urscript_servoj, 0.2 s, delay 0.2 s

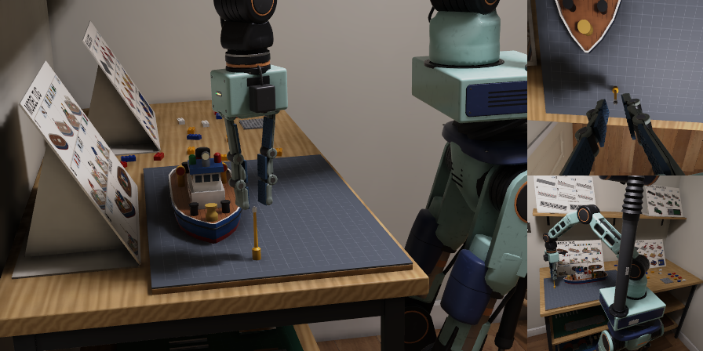R joints -40 49 -2 79 2 52 108, 492 370 938, 0 0 -100, -95 -33 0, 25. Torso joints 416. Base. Camera 646 1596 1321, -13 -95 -28, -99 15 -4
servoj([-0.7012, 0.8492, -0.0401, 1.3760, 0.0376, 0.9146, 1.8911])
rq_move(210)
set_torso([0.416])
set_base([0.000, 0.000, 0.0000])

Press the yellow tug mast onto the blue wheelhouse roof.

servoj([-0.7018, 0.9496, -0.0413, 1.3753, 0.0455, 0.8154, 1.8861])
